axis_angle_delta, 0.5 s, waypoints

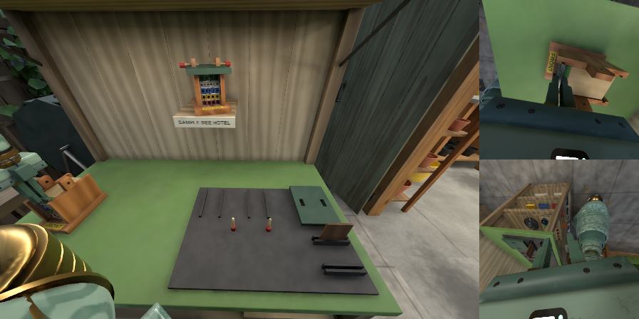R 462 -423 1039, 1 47 -88, -76 -57 -31, 31. L 101 715 986, 0 0 -100, 87 49 0, 5. Base. Head 34 34. Camera 161 49 1339, 68 46 -57, 56 -83 0

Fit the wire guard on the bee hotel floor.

right position: 0.0 0.0 0.0
left position: 0.0 0.0 -0.4; rotation: -0.82 -0.57 0.03 0.6; gripper: 0.0
base: 0.0 0.0 -0.1
